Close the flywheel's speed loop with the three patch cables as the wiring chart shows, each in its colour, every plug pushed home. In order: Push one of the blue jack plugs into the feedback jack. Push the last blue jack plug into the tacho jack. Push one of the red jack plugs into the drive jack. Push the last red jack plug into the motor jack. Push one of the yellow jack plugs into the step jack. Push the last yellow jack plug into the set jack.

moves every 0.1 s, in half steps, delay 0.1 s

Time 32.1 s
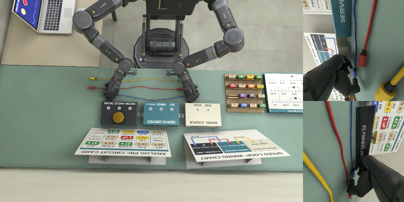C575 R432810343423564493510502401016t517525607i517569608m506544574r490540566l479539559e411748418 L566810342576564491513498599016t517475607i517431607m506456574r490460566l479461560e601743393

R504504499493514498500t500502500i500495500 L497506499492484501500i500505500
R503502501496506499500i500495500 L501504502i500505500
R501502504t500502500i500495500 L501502504t500499500i500505500
Rt501503500i501495500 Lt501498500i501505500
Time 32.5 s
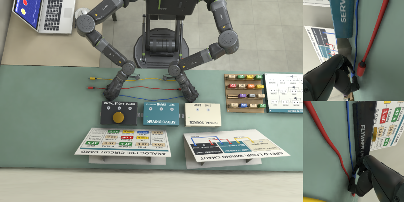C575 R433812343424565499499497400009t517529606i518562608m506544574r490540566l479539559e414750415 L565812341577564497501504600008t517470607i518437608m506456574r490460566l479461560e595745392

Rt501504500i500495500 Lt501497500i501505500
Rt501504500i500495500 Lt501496500i501505500
Rt501504500i500495500 Li501505500
Rt502502499i501497499 L503502501t501498499i501503498
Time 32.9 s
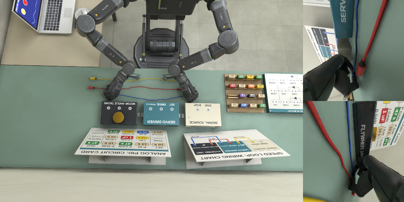C575 R433812343424565498499496400004t516532607i518558608m506544574r490540566l479539559e414750414 L565812342577564497501504600004t517468607i518442608m506456574r490460566l479461560e595745392

R501502502t502506497i501494497m500500497r500500498l500500498 Lt501495497i501506496m500500497r500500497l500500498
Rt502510495i502490494r500500497 Lt501492495i501509494l501500497
Rt502510495m500500497l501500497 Lm500500497
Rm500500497r500500497l501501497 Lt502491496i502510495m500500497r500500497l501499497
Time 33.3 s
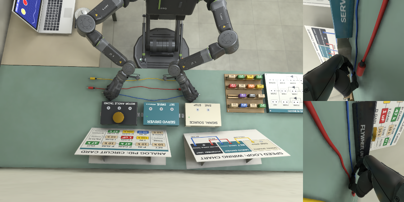C575 R433812343424565498499496400003t516533607i518557608m506544572r490540564l478539558e414750414 L565812342577564497501504600003t517467606i518442608m506456572r491460564l479461558e595745392

R501492502501502497500m500500497r500500497 L501488502501500502500m500500497
R501476502499502490500t502510495m500500497l501501498 L498464501499498504500m500500497r500500497l500500498
R499458503496504480500m500500497r500501497l500500498e481478521 L490440501498498513500t501492496i501509496m500500497r499500497l500500498
R499448503493504473500t501507496i501492496m500500497l500500498 L480428504495496525500t500495497i500506497m500500497l500500498
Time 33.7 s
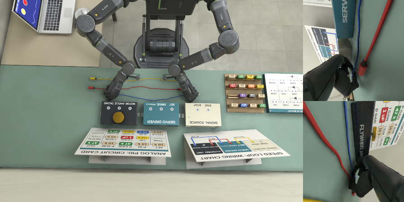C575 R433811343425566499498497400002t517533607i518557608m506544569r490540561l479540555e413749415 L565810341576565497501504600002t518467607i519443608m507456568r491460561l479460555e596744392

R499448504492506467500t501505497i501494497m500500497r500501497l500500498 L470428505493494536500t500496497i500505498m500500497r500499497l500499498
R499454503492506463500m500500497l500501498 L461438502492492540500m500500497r500499498l500499498
R500456500492506461500m500501498r500501498 L452448501493494542500m500499498e508482504
R500456500491506459500 L446456501494494542500i501505497r500499499l500499499
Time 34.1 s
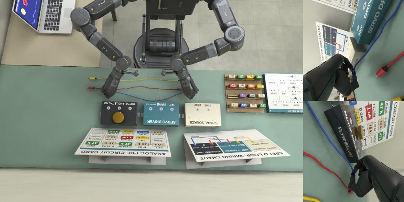C575 R433802343440580498493493400003t518533607i518557608m506544565r490541558l478541552e408746421 L559797342561579496496508600002t518467607i518442608m507456565r490459558l479459552e600738394

R501456502492508461500 L443462499494494542500
R501456502492508461500 L441466498493492542500
R504458499492506461500 L441474498493492542500
R505460496492506461500 L438480497493494542500
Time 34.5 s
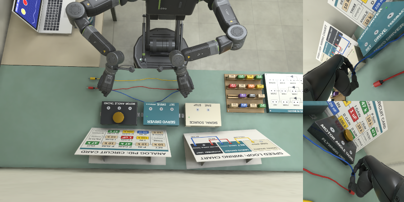C575 R434795343463593496486490401003t518533607i518557608m506545564r490542557l478541552e403745429 L546791341538592495489510599003t518467607i518442608m507455563r490459557l478459551e601737394

R508462493492506461500e486494523 L437484495493494542500e488512495
R511468488492506461500e491494518 L437486493493494542500e488512495
R511476482492506461500 L439488492493494542500
R511484475492508461500 L438492490493494542500
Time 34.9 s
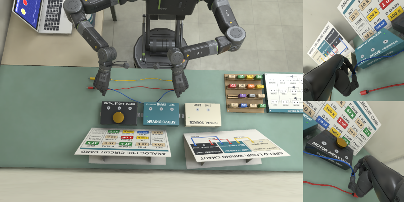C575 R436789341488599492480489403003t518533607i518557608m506545564r490542557l478541552e400744433 L533788340511599491482511598003t518467606i518442608m507455563r490458557l478459551e599739393

R509492470492508461500 L438496489493492542500
R507500468492506461500 L438496484493492542500
R504502467491506459500 L438498482493494542500
R502504468492506461500 L439500480493494542500e482532495
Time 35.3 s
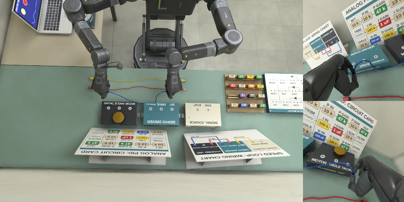C575 R439787336511599487473491404003t518533607i518557608m506545564r490542557l478541552e399746434 L521787337488598487475510596003t518467606i518442608m507455563r490458557l478459551e597745392

R502502466490506461500 L441504475493494542500r499499500e482534495
R502504466490506461500 L444504470491492543500t500496497i501506497e482538497
R500506466492508461500 L450508461493492542500
R499504465492508463500 L456506453492494540500t500495497i501507497r500499499
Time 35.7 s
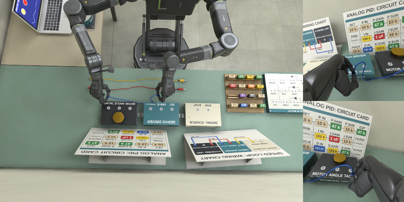C575 R440788328539590480467494406003t518533607i518557608m506545564r490542557l478541552e399749434 L507787331459589481468506595003t518467606i518442608m507455563r490458557l478458551e594751391

R499506463492506467500 L464508446494494533500t500494497m500500499
R500504460493504473500 L475506441495496523500t500493496i502508496
R500502466495504483500 L486504450t500492496i502509495
R502498480 L495500470497500505500t501491495i502510494
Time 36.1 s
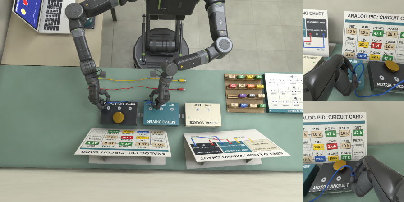C575 R440789321555580475462497407003t518533607i518557608m506545564r490542557l478541552e400753432 L499789322443578476464502593003t517467607i518442608m507455563r490457556l478458551e589759391

R500496494
R503496501500500500500 Lt501494497i501507496l500500499
Lt500497498i501505498
hold
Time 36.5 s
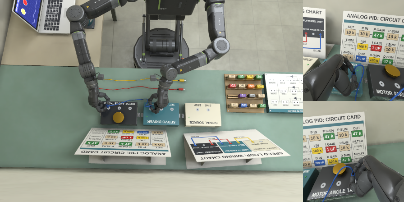C575 R440789317559576473461498408003t518533607i518557608m506545564r490542557l478541552e401754430 L497789317440576475464502593003t517467607i518442608m507455563r490457556l478458551e587759391

Lm500500501l500500501
L503498501i501505497
R503500501496500501500 L503502501499500498500
R503504503494500502500 L504506501e496496499
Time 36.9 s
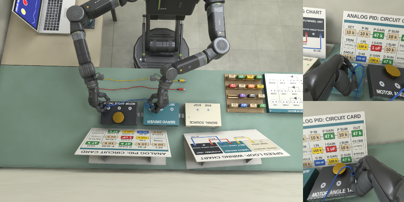C575 R440789317559576473461498408003t518533607i518557608m506545564r490542557l478541552e401754430 L497789317440576475464502593003t517467607i519442609m507455563r490457556l478458551e587759391

R501510504492500502500 L505510503499500496500
R501510504 L505510503
R503510503 L503510503
R503508501 L503510501
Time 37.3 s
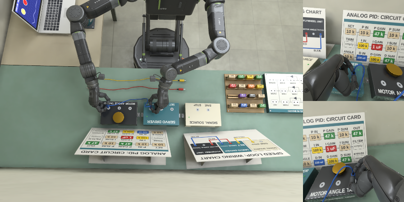C575 R440791317559575471461494408003t518533607i518557608m506545564r490542557l478541552e401755431 L498791317442577475464503593003t517467607i519442608m507455563r490457556l478458551e587759391

R503508501e503498495 L503508501
R503508501 L501508502
R503504503 L501506502
R503506503 L503506501
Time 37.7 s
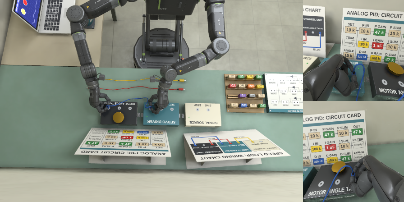C575 R440793317559575470461494408003t518533607i518557608m506545564r490542557l478541552e401754431 L498793317442577474464503593003t517467607i519442608m507455563r490457556l478458551e587760391

Rt499505497r500501500 L503506501t501496497i501506497l501500500
Rt499506497i501493497 Lt501495497i501507497
Rt499507496i501492496m500500499r500501499 Lt500494496i501508496m500500499
Rt500508496i502491496 Lt500493496i501509496
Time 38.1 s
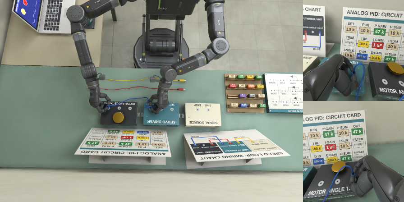C575 R440794317559575470461494408003t518533607i518557608m506545564r490543557l478541552e401755431 L498794317442577474464503593003t518467606i519442608m507455563r490457556l478458551e586761391

Rt500509495i502490495l500501499 Lt500492496i502510495
Rt501511494i502489494 Lt501490495i502511494
Rt502517490i503483489m500500501 Lt502484491i504516490m500500501
R503504501t502521487i504480487 Lt502480488i504520487
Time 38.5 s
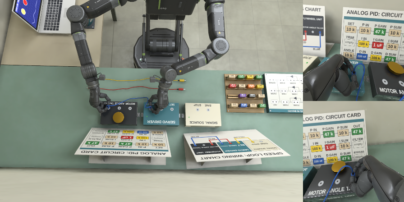C575 R440794317559575470461494408003t518533607i518557608m506545563r490543556l478542551e401755431 L498794317442577474464503593003t518466606i518442608m507455563r490457556l478458551e586761391

R501510502 L503510501
R501520504i504480486m500500499 L503520501
R501528504t502522486 L503530501i504520486m500500499
R503532503 L503534501
